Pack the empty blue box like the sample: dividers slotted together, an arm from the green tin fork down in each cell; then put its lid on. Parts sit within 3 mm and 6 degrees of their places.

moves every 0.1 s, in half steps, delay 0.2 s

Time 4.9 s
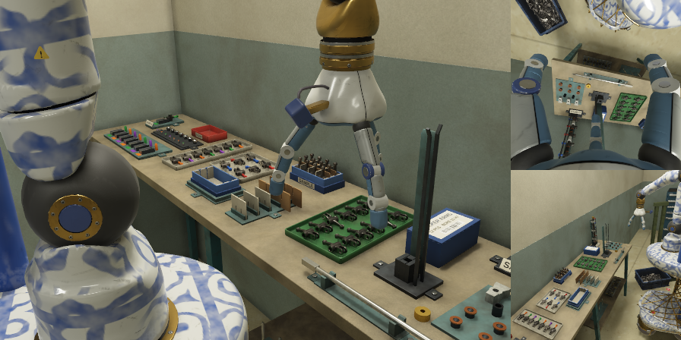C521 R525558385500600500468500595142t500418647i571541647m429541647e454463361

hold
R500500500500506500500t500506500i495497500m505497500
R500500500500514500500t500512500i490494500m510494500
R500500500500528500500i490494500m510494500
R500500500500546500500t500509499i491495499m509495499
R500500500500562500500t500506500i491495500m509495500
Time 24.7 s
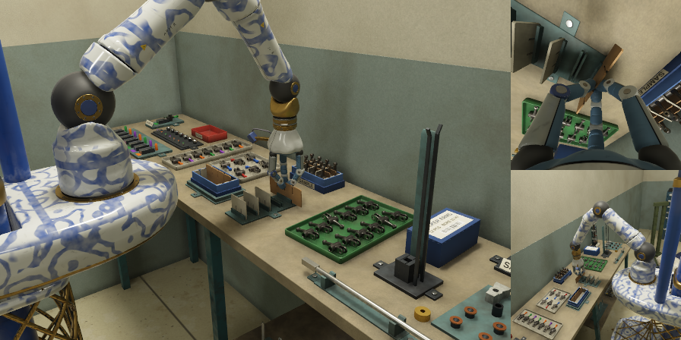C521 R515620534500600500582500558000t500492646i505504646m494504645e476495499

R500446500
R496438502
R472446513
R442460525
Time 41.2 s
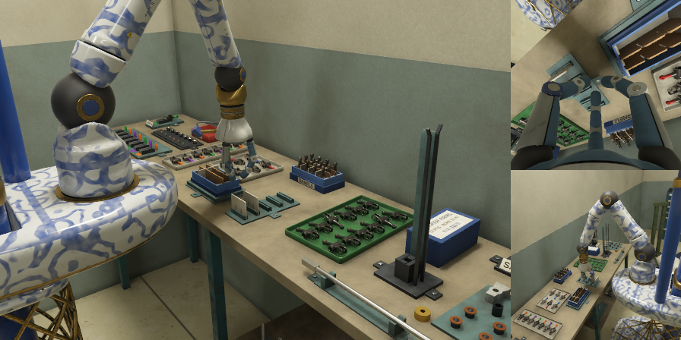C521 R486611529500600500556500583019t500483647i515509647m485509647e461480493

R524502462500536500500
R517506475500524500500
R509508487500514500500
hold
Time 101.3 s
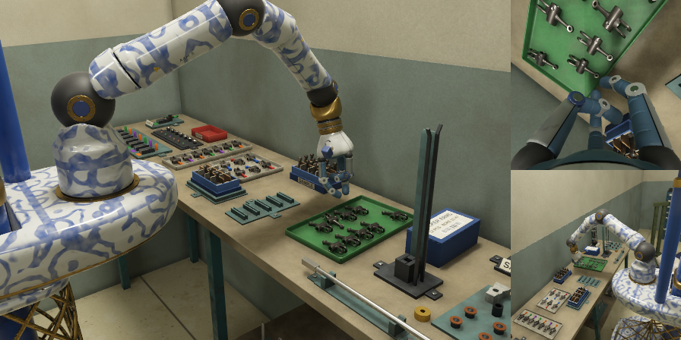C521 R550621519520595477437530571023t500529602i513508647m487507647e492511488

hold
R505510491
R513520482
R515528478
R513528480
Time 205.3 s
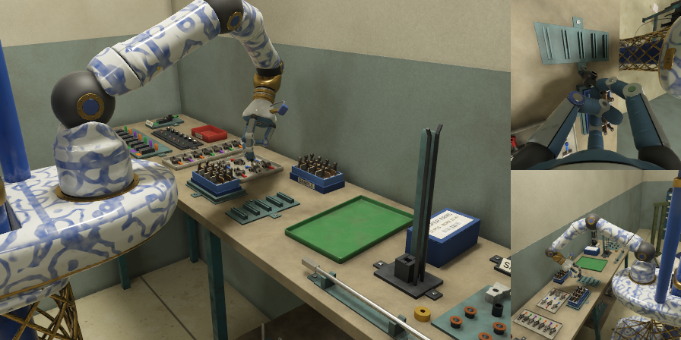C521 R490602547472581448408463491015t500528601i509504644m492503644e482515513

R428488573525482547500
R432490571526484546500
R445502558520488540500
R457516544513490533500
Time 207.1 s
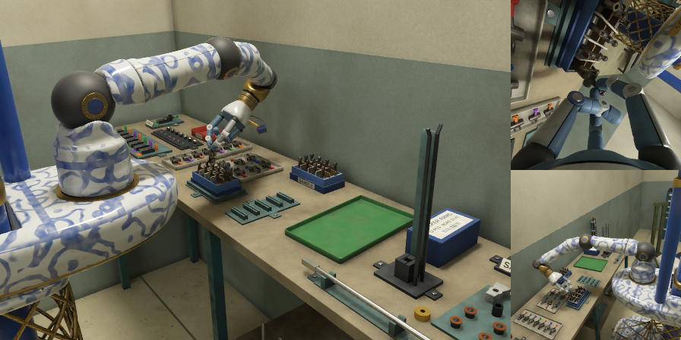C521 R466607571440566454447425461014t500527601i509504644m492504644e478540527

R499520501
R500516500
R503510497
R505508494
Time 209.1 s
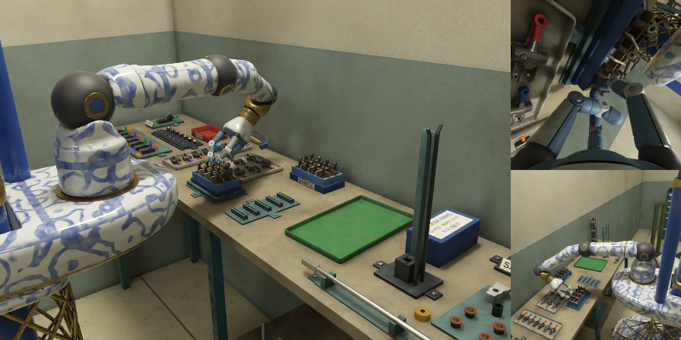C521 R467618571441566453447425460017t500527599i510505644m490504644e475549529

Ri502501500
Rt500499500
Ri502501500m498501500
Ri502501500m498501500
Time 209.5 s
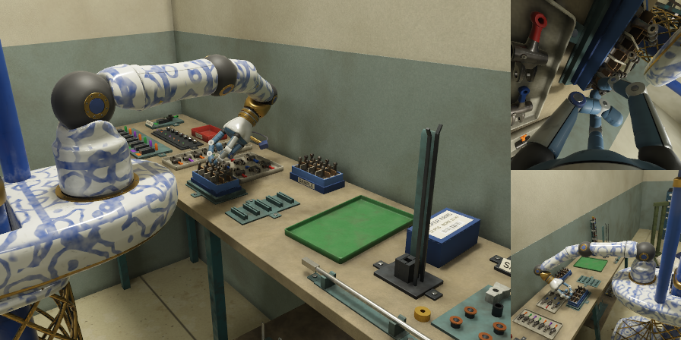C521 R467618571441566453447425460019t500527599i511506644m488506644e475549529

Rt500500499i502501500
Ri502500500m498501500
Rt500500499i503500500
hold
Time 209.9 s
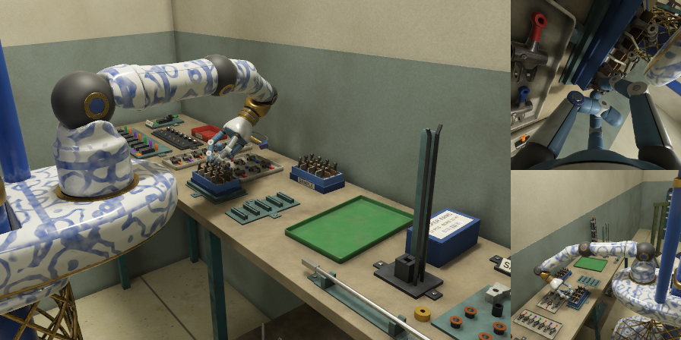C521 R467618571441566453447425460021t500527598i513507643m486507644e475549529

Ri503500500
Rt500501501i503501500
Rt500501502i503501501
Rt500501501i504502501
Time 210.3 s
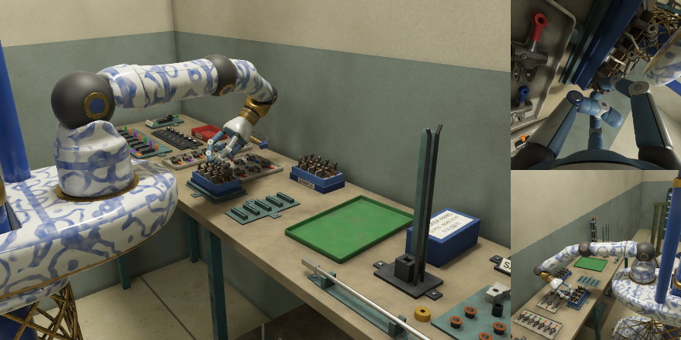C521 R467618571441566453447425460023t500527598i514507643m485507644e475549529

Rt500499500i504502502
R501498501t500499500
R504490504504500496500
R509480505507500490500t500500499
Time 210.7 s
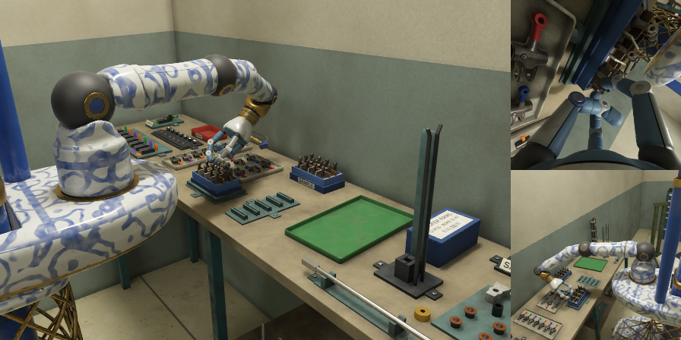C521 R467618571441566453447425460025t500527599i516509643m485507644e475549530

R509472505509500487500i499499501
R507468504512500484500i498499501m501500501
R504468501512500484500m502499500
R503470500511500485500t500501501i498500500
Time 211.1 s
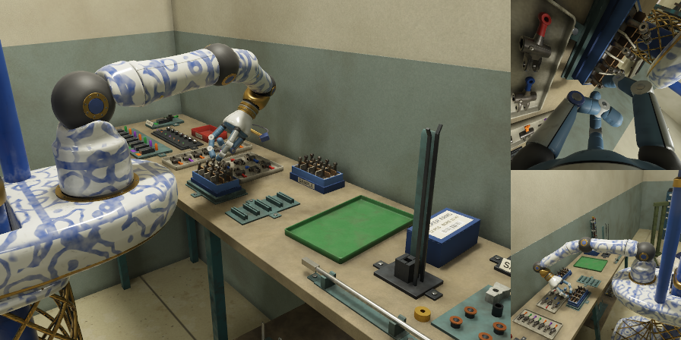C521 R469613573448574458441433455025t500527598i517509645m485507644e478539526

R501476501508500488500i498500500m502499500
R500484500505500491500t500501502i498500500
R500492500t500501502i498499500
Rt500501503i498499500m501500501
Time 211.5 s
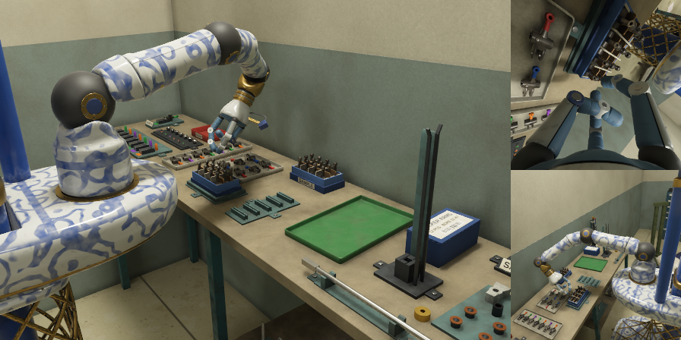C521 R470608573455581462435441451023t500528599i515508645m487507645e479528523

Rt500500502i498499500m500501501
Rt500499500
R503498497500502500500t500483527i500500501m499501501
R516496488500508494500t500458542i506503501m494504501e513492482
R533494479497514489500t500450539i511506501m489506501
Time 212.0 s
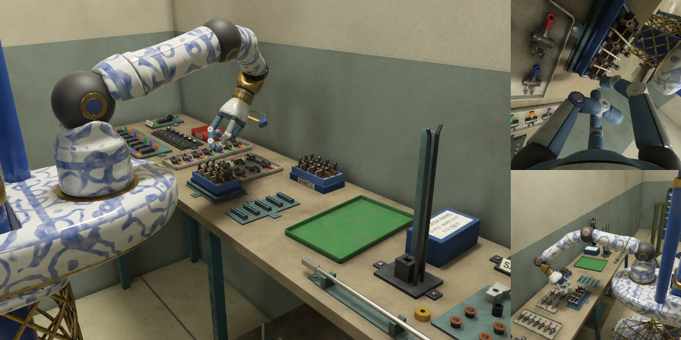C521 R470608573455581463435442451022t500528602i513507645m488507646e479528522

R551490468496522483500t500458520i514508500m485508500
R562488459495528479500t500473506i516510500m484509500
R576484450493534475500t500477501i517510500m483510500
R584482444495538473500t500479500i517510500m483510500
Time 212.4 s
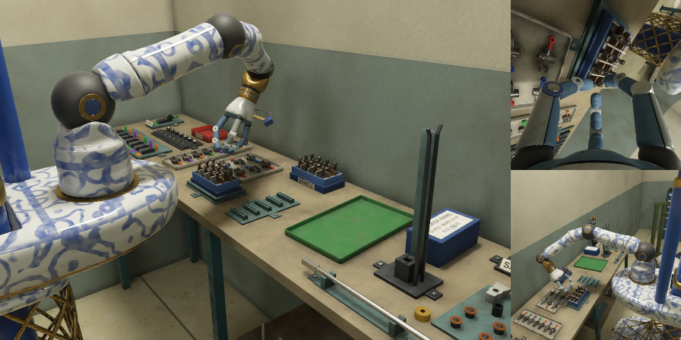C521 R478606568458584467424447461035t500477645i523513646m477513646e483522515

R588482442496540472500t500478500i517510500m483510500
R589482441496542472500t500479501i517510500m483510500
R588484442495542473500t500480501i517510500m483510500
R589484441496542475500t500482501i515509500m485509500
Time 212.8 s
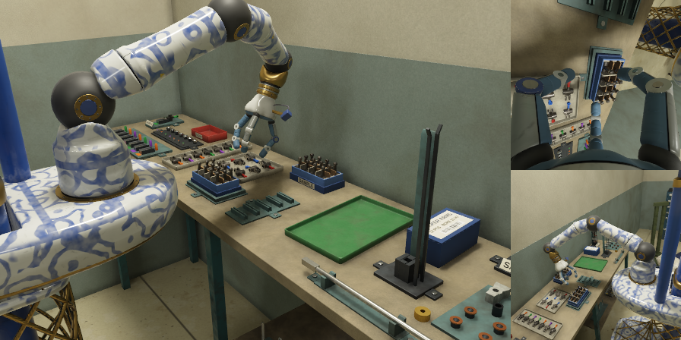C521 R496603557467591474408463487083t500451646i543525647m457525647e486512504

R589482441499544475500t500488500
R586482441500544476500
R586484441502544477500i502501500
R588484442503544479500
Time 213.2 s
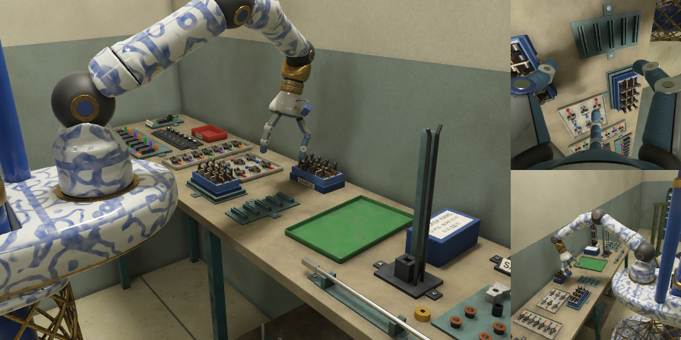C521 R516600545477596482404480519122t500430647i560535647m440534647e487506494

R588484442503544479500
R588482442505544480500
R587484444506546481500
R581486447508544483500
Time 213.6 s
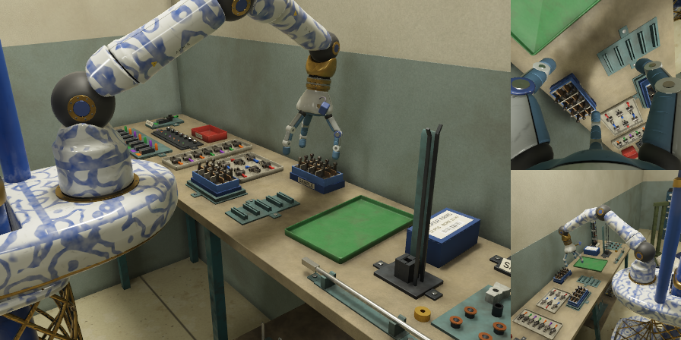C521 R535596533487599490413493549125t500429647i561535647m440535647e488503487

R571488451506536484500
R558488461505530488500
R543492471505522491500
R529496483503514494500
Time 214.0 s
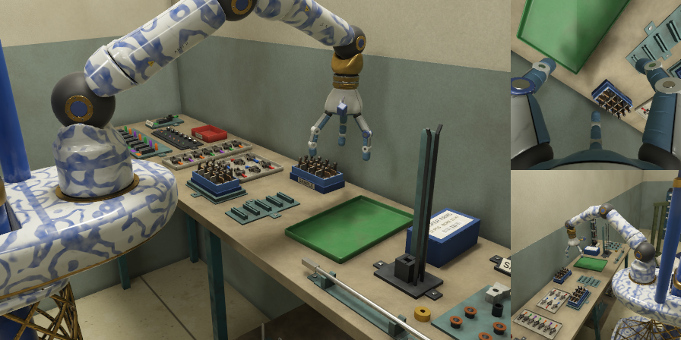C521 R551593522497600498431499572125t500429647i561535647m440535647e490504481

R512498492
hold
hold
B500498500
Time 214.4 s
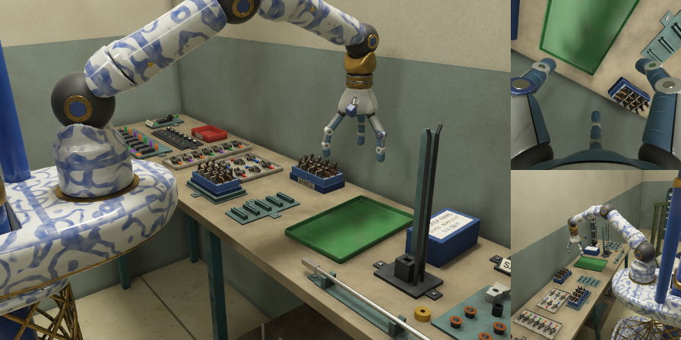C521 R557593519499600500437500578125t500429647i561535647m440535647e490505480

B501489499
B501476498
B502463497
B502457497
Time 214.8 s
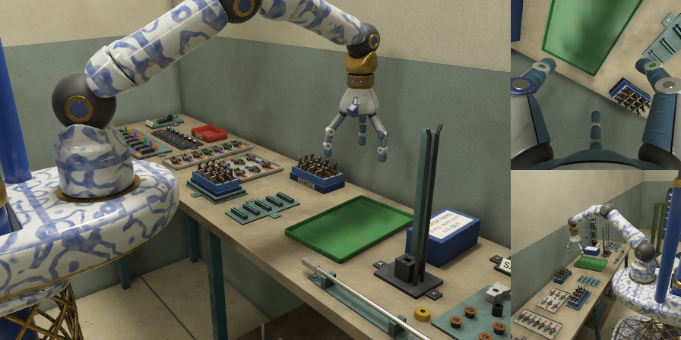C521 R559593516500600500437500578125t500429647i561535647m440535647e493504476

B502459497
B502467498
R499498501 B501481499
hold
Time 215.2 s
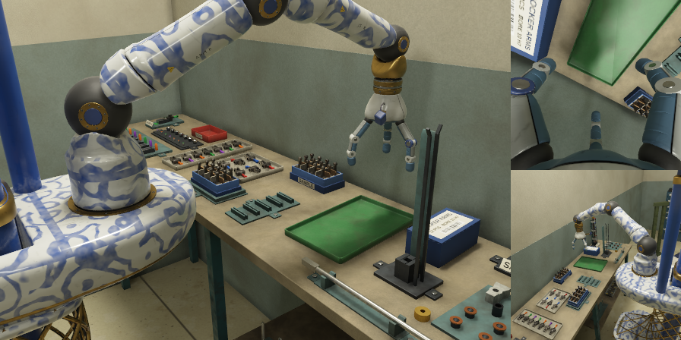C521 R570593500500600500438500578125t500429647i561535647m440535647e504504462

hold
hold
hold
hold
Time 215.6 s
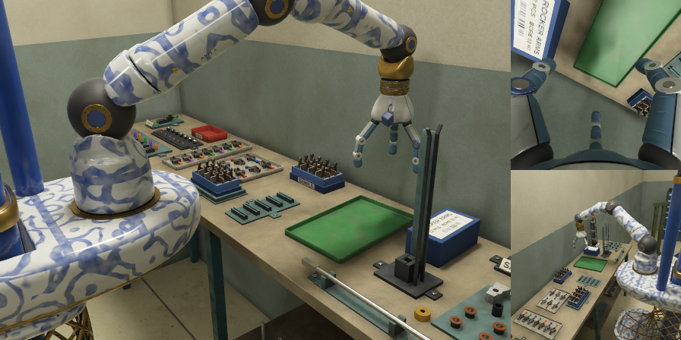C521 R571593500500600500438500578125t500429647i561535647m440535647e505504461

hold
R508500488
R519500474
R529500456
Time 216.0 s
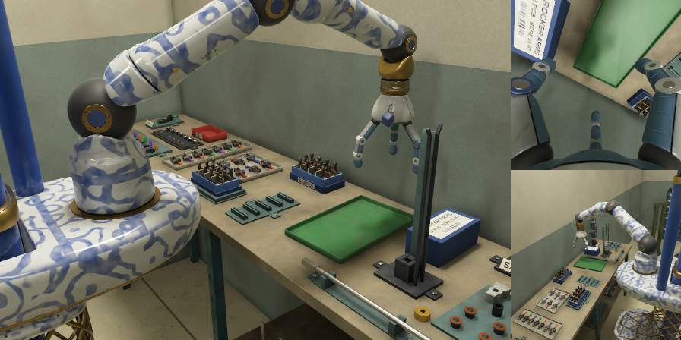C521 R572593499500600500438500578125t500429647i561535647m440535647e505505461

R537500447
R547500434
R553500424
R556502421
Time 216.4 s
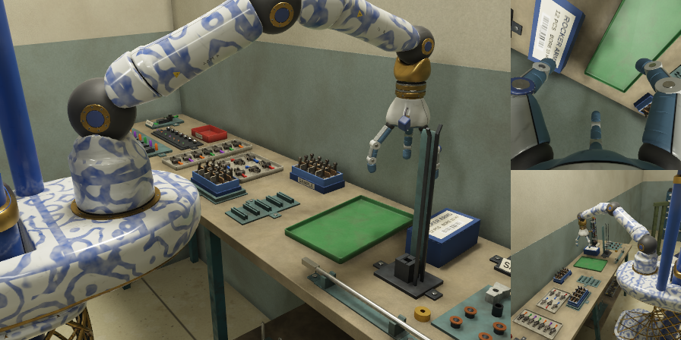C521 R580593488499600500438500578125t500429647i561535647m440535647e508509457

R552508425
R536532449
R520556472
R507564493
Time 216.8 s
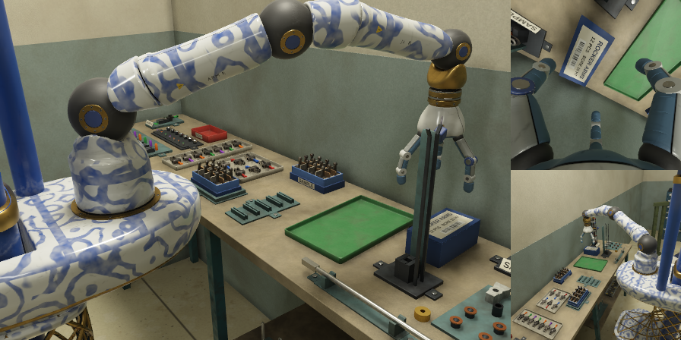C521 R590595473499600500438499579125t500429647i561535647m440535647e513520453

R501558499
R499546501
R500532500
R500516500501498499500
